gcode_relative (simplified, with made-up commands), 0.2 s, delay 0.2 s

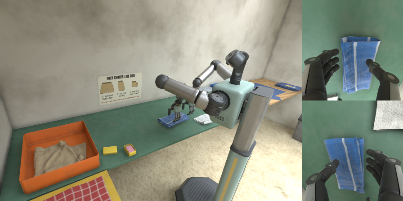R 450 -178 100, 24 -3 -97, -96 12 -24, 68, tips 0 -44 145, 23 42 147, 0 42 146, -23 42 147. L 471 26 97, 24 -3 -97, 96 -13 24, 68, tips 0 44 145, 23 -42 147, 0 -42 147, -23 -42 147. Base. Camera -223 1120 830, 60 -68 -42, -73 -68 7

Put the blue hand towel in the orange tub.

T1 G91 G1 X-0.2 Y-1.1 Z-5.2 A0.0 B0.1 C0.2 S69.6
T2 G91 G1 X-1.3 Y-0.5 Z-5.2 A0.0 B0.0 C0.0 S69.3
